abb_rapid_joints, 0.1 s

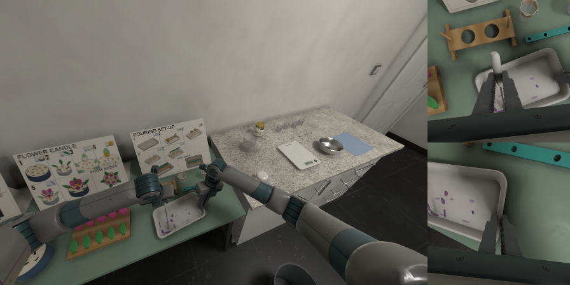R joints 38 16 -59 89 57 -86 33, 523 18 871, -13 32 -94, 36 -87 -34, 9. L joints 45 40 -72 124 36 -95 84, 519 188 955, 32 5 -95, 17 -99 0, 15. Torso joints 901. Base. Head -6 41. Camera 139 -6 1634, 75 -8 -66, -10 -100 0
T_ROB_R: MoveAbsJ [38.5,16.0,-58.8,89.0,57.1,-85.9,33.4], vmax, fine, tool0;
T_ROB_R: g_MoveTo 8.6;
T_ROB_L: MoveAbsJ [45.3,40.3,-72.0,123.6,36.4,-94.8,83.5], vmax, fine, tool0;
T_ROB_L: g_MoveTo 15.0;
Set_torso [900.9];
Set_base [0.0,0.0,0.0];
Set_head [-5.7,41.2];

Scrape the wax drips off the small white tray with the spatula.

T_ROB_R: g_MoveTo 0.0;
T_ROB_L: MoveAbsJ [45.4,35.6,-69.2,117.9,38.8,-99.0,90.5], vmax, fine, tool0;
T_ROB_L: g_MoveTo 0.0;
Set_base [-0.2,-0.1,0.0];
